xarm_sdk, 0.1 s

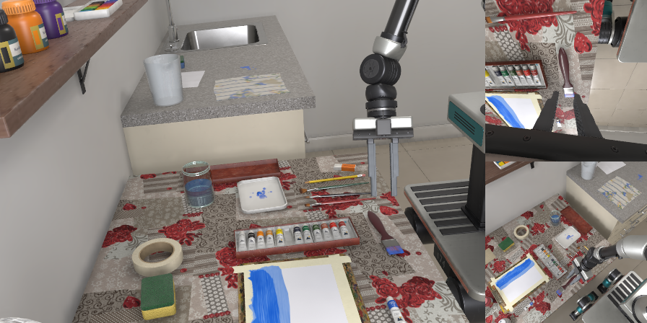R 208 -377 851, 47 -8 -88, 17 98 0, 32. Camera 1195 -662 1432, -90 -2 -43, 2 99 -10
arm.set_servo_cartesian([207.7, -376.8, 851.3, 179.9, 28.4, 170.0])
arm.set_gripper_position(211)

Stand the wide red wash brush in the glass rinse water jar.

arm.set_servo_cartesian([182.8, -385.7, 820.0, 179.8, 31.5, 176.4])
arm.set_gripper_position(343)
